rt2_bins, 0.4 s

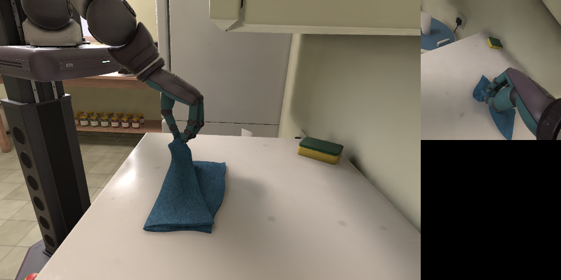R 537 -64 939, 0 0 -100, 81 59 0, 2, tips 16 36 124, 21 53 125, 4 53 126, -13 48 122, -27 49 109. Camera 814 -469 1135, -42 82 -39, 88 47 3

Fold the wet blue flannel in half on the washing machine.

0 127 126 134 128 128 128 255 128 128 128 128 128 128 128 128 128 128 128 128 128 128 128
